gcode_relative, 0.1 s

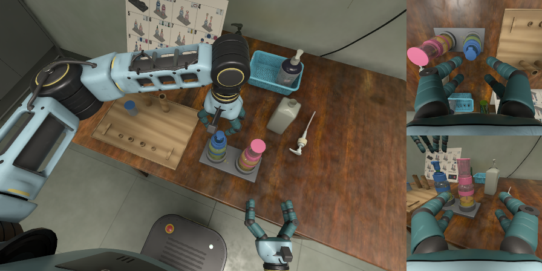R 325 -192 131, 94 33 -7, 33 -94 0, 82, tips 19 -49 131, 19 49 131, -19 49 131, -19 -49 131. L 469 5 230, 1 -1 -100, 1 100 -1, 40, tips 19 28 131, 19 -28 131, -19 -28 131, -19 28 131. Base. Camera 211 -41 711, 39 14 -91, 36 -93 1

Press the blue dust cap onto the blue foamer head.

T1 G91 G1 X0.0 Y0.0 Z0.0 A0.0 B0.0 C0.0 S82.4
T2 G91 G1 X2.4 Y23.1 Z-5.9 A0.0 B0.0 C0.0 S40.7
T2 M100 (thumb) 0.0 1.0 0.0
